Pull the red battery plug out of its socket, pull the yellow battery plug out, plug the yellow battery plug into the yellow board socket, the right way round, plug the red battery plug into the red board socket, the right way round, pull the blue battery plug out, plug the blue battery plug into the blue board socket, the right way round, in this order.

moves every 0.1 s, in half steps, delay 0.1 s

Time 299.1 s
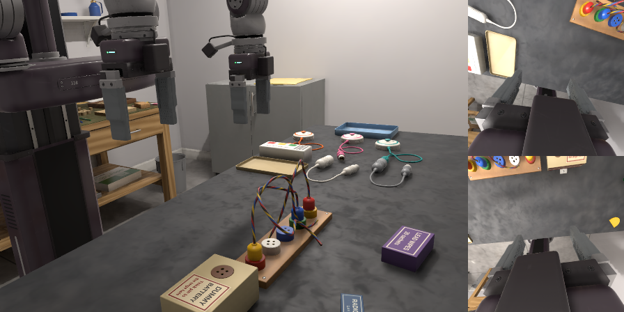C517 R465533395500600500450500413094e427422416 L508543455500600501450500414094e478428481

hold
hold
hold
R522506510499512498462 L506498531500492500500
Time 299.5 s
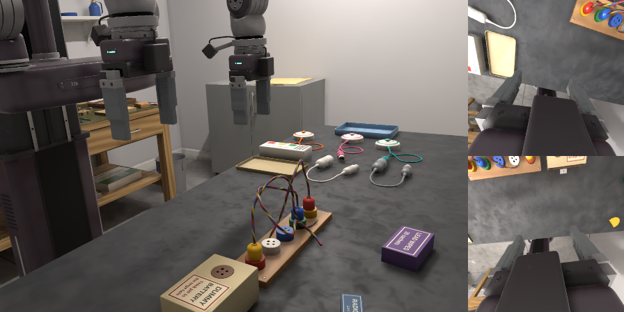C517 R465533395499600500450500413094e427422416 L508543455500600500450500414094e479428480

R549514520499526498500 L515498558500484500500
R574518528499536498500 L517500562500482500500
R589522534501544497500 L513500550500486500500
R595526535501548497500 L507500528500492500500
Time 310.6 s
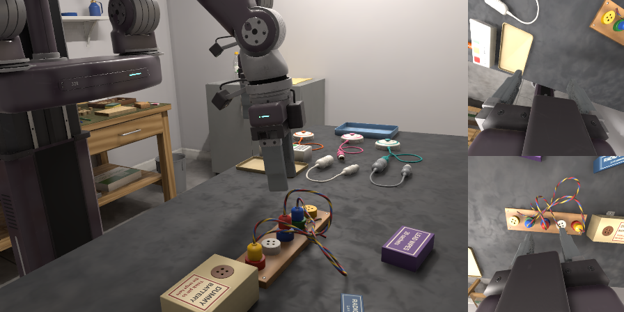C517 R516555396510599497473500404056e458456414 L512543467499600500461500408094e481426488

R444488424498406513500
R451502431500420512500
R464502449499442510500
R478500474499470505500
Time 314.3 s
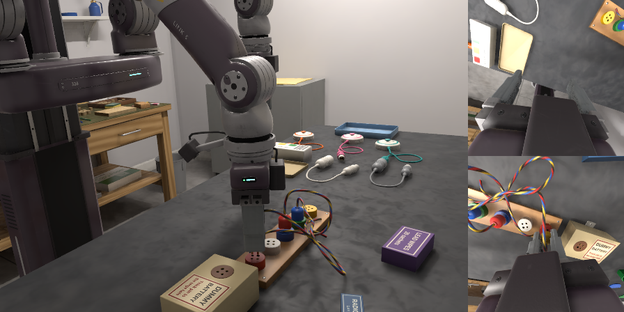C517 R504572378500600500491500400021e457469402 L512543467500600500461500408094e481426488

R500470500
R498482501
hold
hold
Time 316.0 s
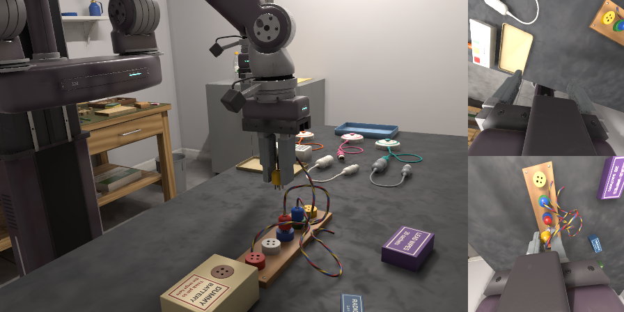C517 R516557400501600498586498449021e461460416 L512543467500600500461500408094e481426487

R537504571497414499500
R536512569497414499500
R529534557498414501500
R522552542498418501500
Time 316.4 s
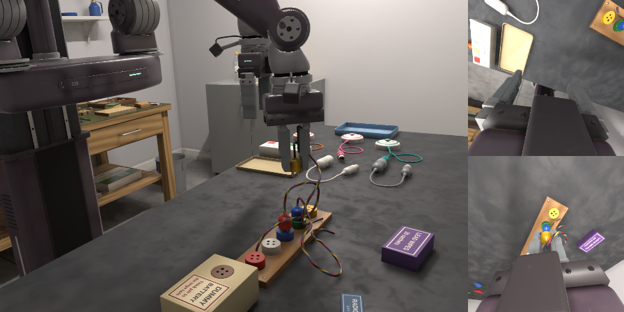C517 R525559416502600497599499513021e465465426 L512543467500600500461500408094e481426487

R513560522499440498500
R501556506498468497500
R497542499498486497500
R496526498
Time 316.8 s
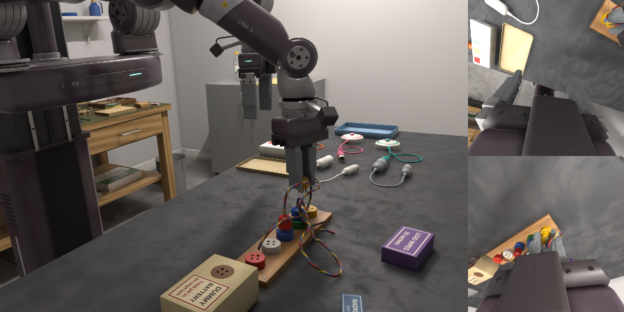C517 R528571422503600496583500556021e468477429 L512543467499600500461500408094e481426488

R497512499
hold
R497498499
hold
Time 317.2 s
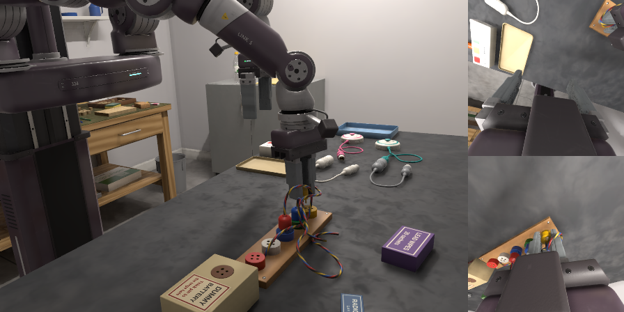C517 R528575422504600496582499557021e468480429 L512543467499600500461500408094e481426488

hold
hold
R502498492
R507500484503502501500
R508500482
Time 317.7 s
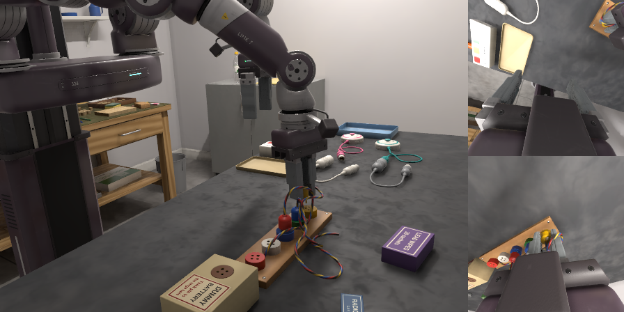C517 R528575421503600496582500557021e468480429 L512543467499600500461500408094e481426488

R505500485
R502500492
R501500497500498500500
R498506501500494500500
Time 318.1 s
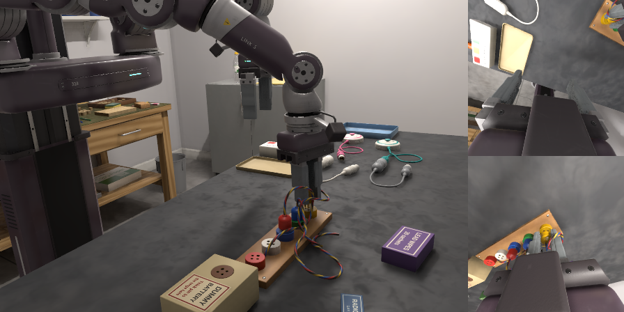C517 R530575418503600497582499557021e468484426 L512543467499600500461500408094e481426488

R498508501500494500500
R497506499500506500500
R498506501502518499500
R498506501502508499500
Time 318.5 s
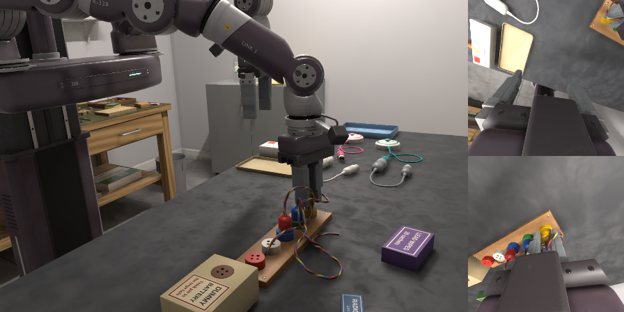C517 R530576418502600497582500557021e468487426 L512543467500600500461500408094e481426487

R498508501500494500500
hold
hold
R498506501501498497500
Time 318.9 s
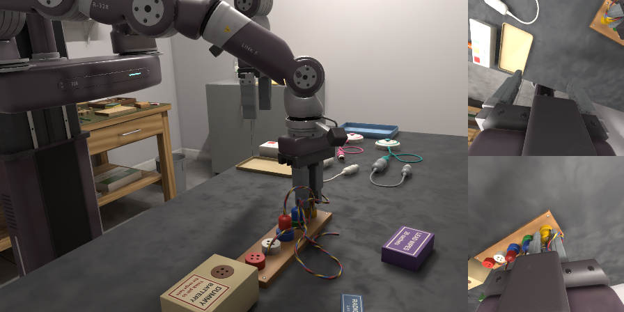C517 R530577418502600497583500556021e468488426 L512543467500600500461500408094e481426487

hold
R498504501500500500500
hold
hold
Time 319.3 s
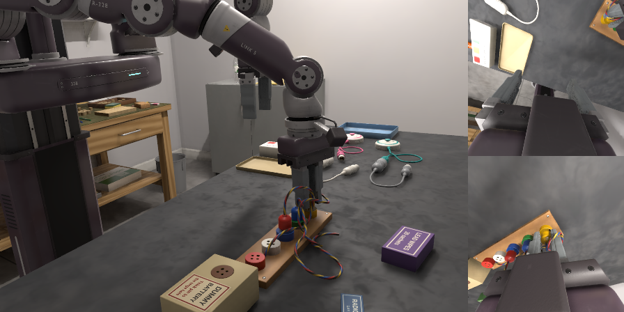C517 R530577418503600497582499557021e468487426 L512543467500600500461500408094e481426487

R498510501
R497516499
R497520499
R497524499
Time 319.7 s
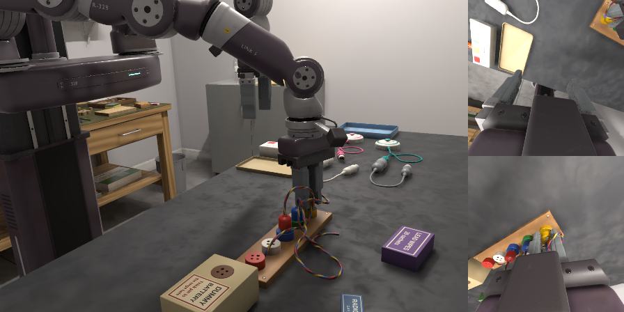C517 R530577418503600497582499557021e468488426 L511543467500600500461500408094e481426487

hold
hold
R498506501
R498496501
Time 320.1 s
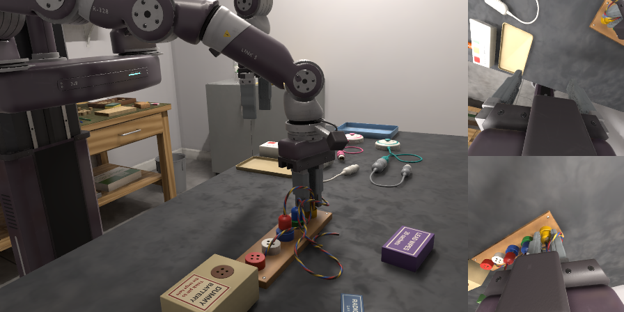C517 R531578418503600497582499557021e468490426 L512543467500600500461500408094e481426487

R497494502
hold
hold
R498494501500500500515
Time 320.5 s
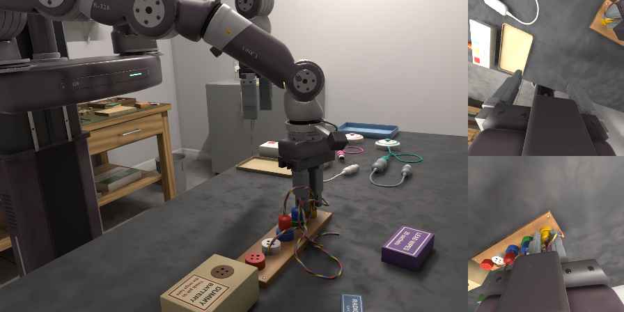C517 R531578418503600497582500557021e468488426 L512543467499600500461500408094e481426488

hold
R496496500
hold
hold
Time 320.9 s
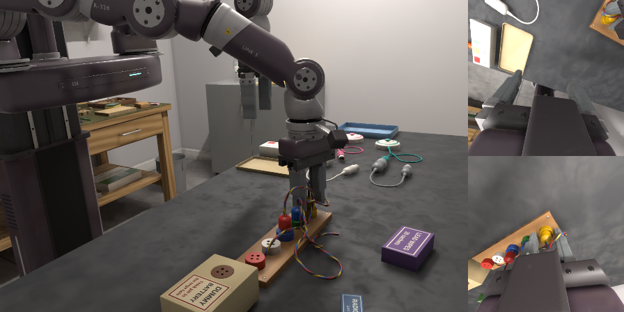C517 R531578418502600497582500557036e468488426 L512543467500600500461500408094e481426488

hold
R498472501
R498444501
R496420500502500499500
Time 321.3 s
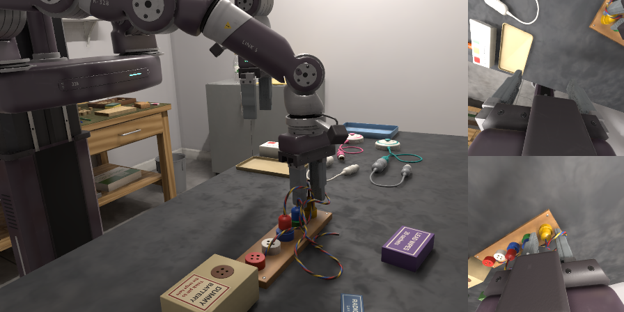C517 R531574418503600497582499557036e468486426 L512543467499600500461500408094e481426488

R496408500502504499520
R495412496502528499500
R492428493502558499500e494440494 Le500502500
R485448483504580500500e494450490 Le498502501
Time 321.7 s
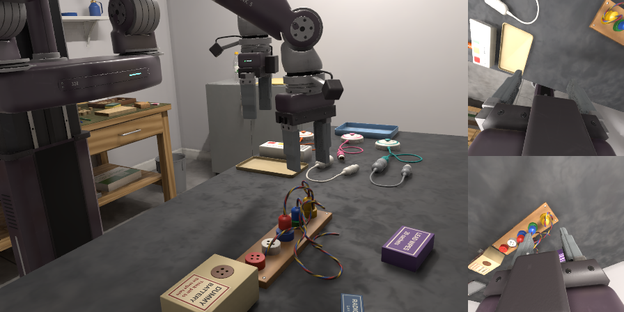C517 R530556417504600498590497544056e467470426 L512543467499600500461500408094e481426488

R478464471505592501500
R472480463504596502500
R468492461505596504500
R469498458504596502500
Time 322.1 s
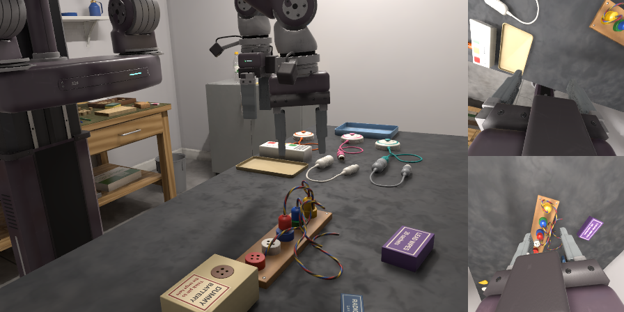C517 R526550411502600499597497476056e465460423 L512543467499600500461500408094e481426488

R470500460501596502500
R469500463501596502500
R471500462503592501500
R475502468503574501500
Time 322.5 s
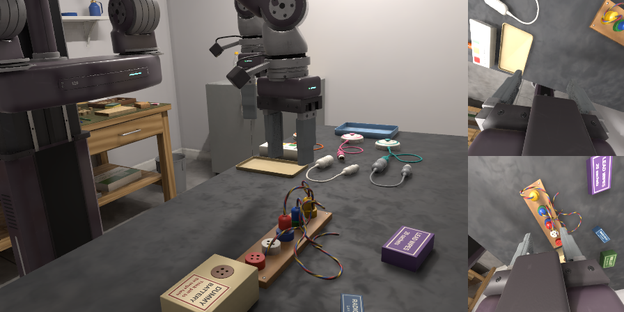C517 R520550402501600499556499417056e462457418 L512543467499600500461500408094e481426488

R482500478501552502500
R489498490501528502500
hold
hold
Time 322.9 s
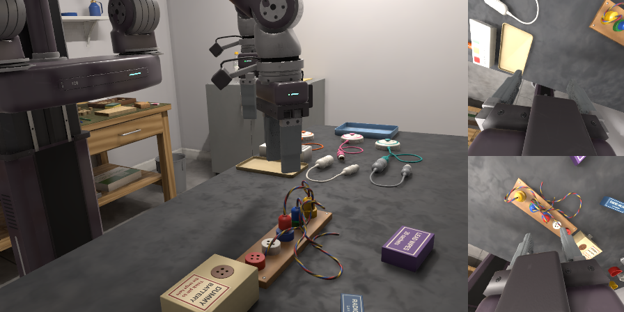C517 R517551398500600501525501403056e461456414 L512543467499600500461500408094e481426488

hold
hold
R499508498499522498500
R499520498500544500500
R499538498500542500500
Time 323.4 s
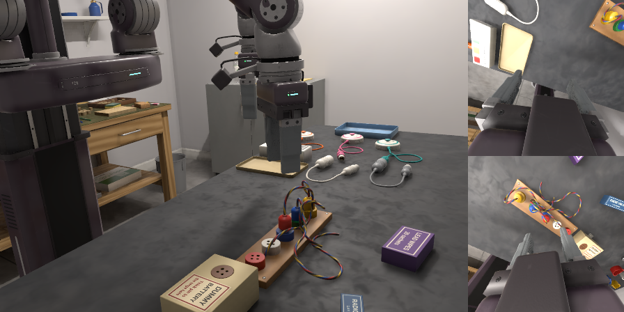C517 R517551398500600500519500402056e461456414 L512543467499600500461500408094e481426488

R499554498500532500468
R499568498500518500500
R498574501
R497568502
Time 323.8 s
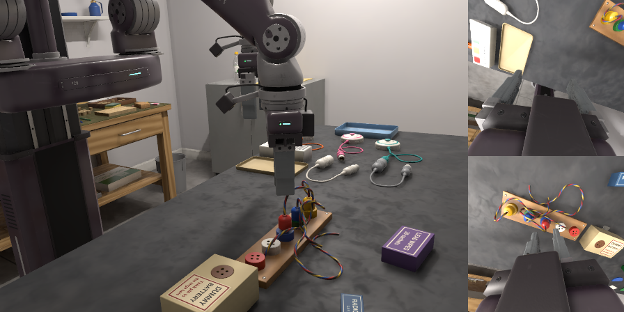C517 R517563397499600500494500400024e463465413 L512543467500600500461500408094e481426488

R498556501
R498538501
R498522501
R498510501
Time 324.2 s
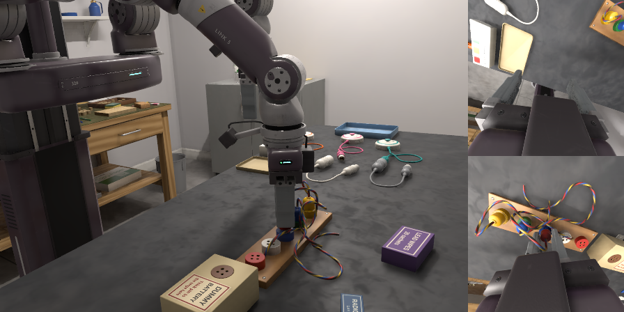C517 R517576397499600500494500400024e465476413 L512543467500600500461500408094e481426488

hold
hold
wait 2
R498496501
R498494501499500498476
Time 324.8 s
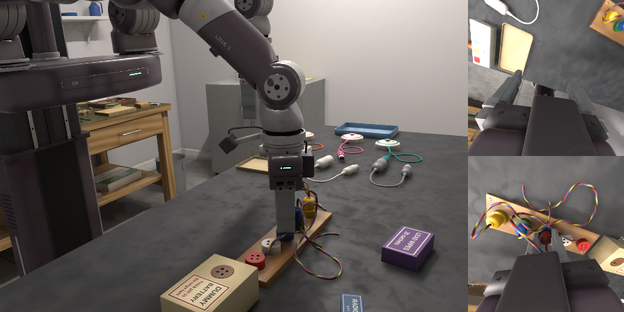C517 R517577398500600500494500400024e465477413 L512543467499600500461500408094e481426488

hold
hold
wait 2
R496492500
R496486500
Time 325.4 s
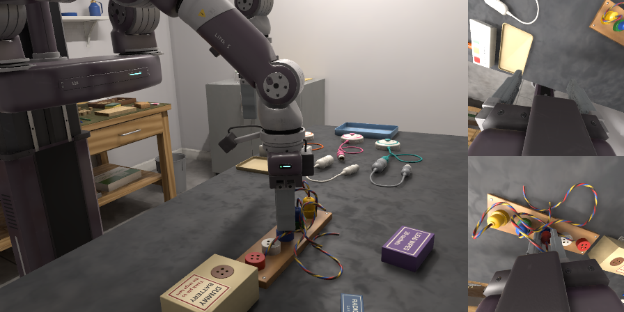C517 R517577398501600500494500400021e465476413 L512543467499600500461500408094e481426488

R496478500
R496472500
R497468502
R498464501
